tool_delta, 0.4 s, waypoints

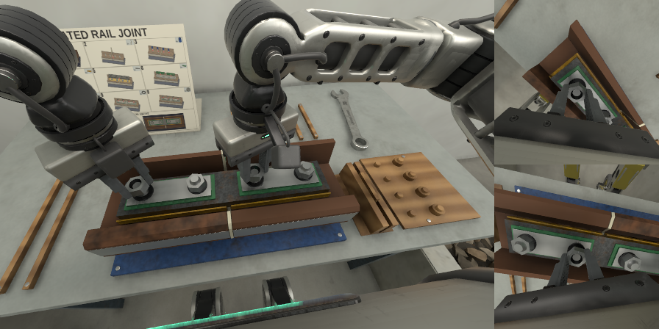R 14 282 202, 0 100 0, -85 0 -52, 29. L -194 282 173, -1 100 0, 68 1 73, 29. Base. Head -8 53. Camera 446, 0 79 61, 100 0 0

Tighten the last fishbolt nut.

R500500500500499600471 L500500500500499600471 B500500500
